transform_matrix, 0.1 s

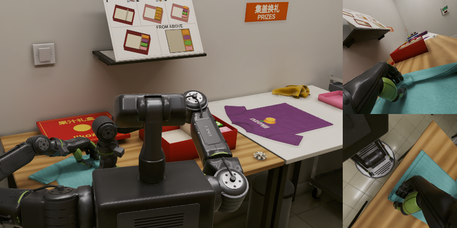R 288 26 27, 17 -67 -72, -18 70 -69, 18, tips 15 30 125, 21 64 126, 4 63 125, -12 64 121, -27 66 109. L 484 115 29, 13 -50 -85, -55 68 -49, 20, tips 15 -29 124, 21 -64 125, 4 -64 125, -12 -64 121, -27 -66 110. Base. Camera -805 195 731, 89 -26 -37, -26 -96 4
right matrix: -0.969 -0.180 0.167 0.288 -0.245 0.697 -0.673 0.026 0.005 -0.694 -0.720 0.027; gripper: 0.018; thumb: 0.015 0.030 0.125; index: 0.021 0.064 0.126; middle: 0.004 0.063 0.125; ring: -0.012 0.064 0.121; little: -0.027 0.066 0.109
left matrix: -0.823 -0.552 0.132 0.484 -0.535 0.677 -0.504 0.115 0.189 -0.486 -0.853 0.029; gripper: 0.020; thumb: 0.015 -0.029 0.124; index: 0.021 -0.064 0.125; middle: 0.004 -0.064 0.125; ring: -0.012 -0.064 0.121; little: -0.027 -0.066 0.110
base: 0.000 0.000 0.000

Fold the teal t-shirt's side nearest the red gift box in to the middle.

right matrix: -0.969 -0.181 0.167 0.289 -0.246 0.696 -0.674 0.024 0.006 -0.695 -0.719 0.027; gripper: 0.027; thumb: 0.015 0.027 0.125; index: 0.021 0.066 0.126; middle: 0.004 0.072 0.126; ring: -0.012 0.067 0.121; little: -0.027 0.069 0.109
left matrix: -0.823 -0.552 0.132 0.485 -0.536 0.678 -0.504 0.114 0.189 -0.486 -0.854 0.029; gripper: 0.024; thumb: 0.015 -0.027 0.125; index: 0.021 -0.066 0.125; middle: 0.004 -0.067 0.125; ring: -0.012 -0.067 0.121; little: -0.028 -0.069 0.110
